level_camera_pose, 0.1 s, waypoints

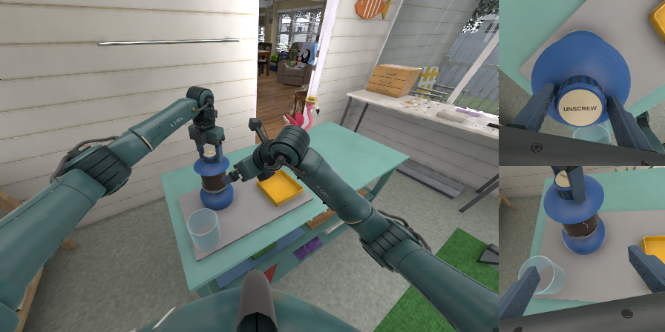R -21 320 370, -46 73 50, 73 0 68, 110. L -143 362 497, -1 100 0, 91 1 -41, 67. Base. Camera 604, 0 63 77, 100 0 0
R495580342454573550573500568110 L464591374499600500591501459067 B500500500

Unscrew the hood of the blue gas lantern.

L464590374500600500542501409067
